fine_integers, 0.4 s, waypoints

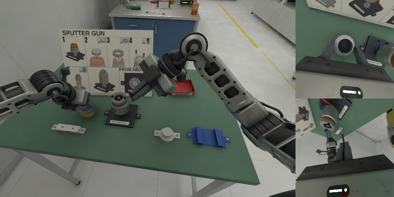R 411 -38 195, 3 72 -69, -88 -31 -36, 3. L 530 166 63, 41 -12 -91, -27 -96 0, 62. Base. Head -12 47. Camera 118 -17 493, 67 -14 -73, -21 -98 0
41091,-3808,19501,-20389,12418,5019,326,53016,16605,6340,29791,-4088,6627,6161,0,0,0,-2083,8202

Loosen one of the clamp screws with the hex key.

41090,-3811,19503,-20388,12420,5019,23,49234,14436,16074,29125,-10062,7282,6161,-9,1,-1,-2079,8200
